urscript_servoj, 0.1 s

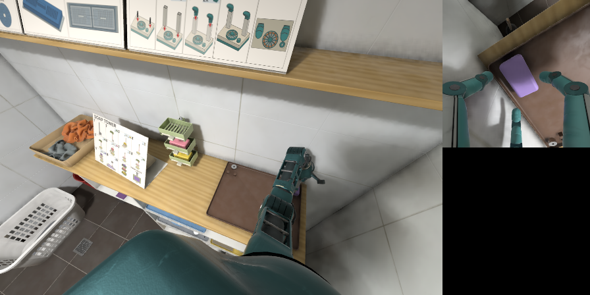R joints -14 40 57 -31 -72 -128, 634 86 876, 0 0 -100, -82 57 0, 92, tips 0 -55 153, 47 27 153, -47 27 153. Torso joints 710. Base. Head 45 49. Camera 85 56 1603, 46 47 -75, 71 -70 0
servoj([-0.2480, 0.7060, 0.9955, -0.5355, -1.2487, -2.2260])
rq_move(96)
set_thumb([0.000, -0.055, 0.153])
set_index([0.047, 0.027, 0.153])
set_middle([-0.047, 0.027, 0.153])
set_torso([0.710])
set_base([0.000, 0.000, 0.0000])
set_head([0.7924, 0.8501])

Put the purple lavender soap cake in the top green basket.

servoj([-0.2508, 0.7073, 0.9813, -0.5392, -1.2385, -2.2171])
set_base([0.000, 0.000, 0.0004])
